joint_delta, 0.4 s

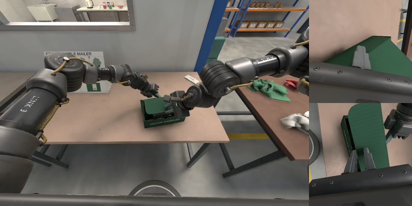R joints 106 26 -109 131 -50 -26 -99, 478 -59 174, 40 43 -81, 84 18 51, 18. L joints 92 11 -121 70 -20 17 -31, 662 -19 78, 18 -62 -77, -30 -78 55, 0. Torso joints 712. Base. Head 1 48. Camera 128 1 607, 67 1 -74, 2 -100 0

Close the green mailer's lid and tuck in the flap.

R435502488467526459438501 L499499500500500503500500 B500500500
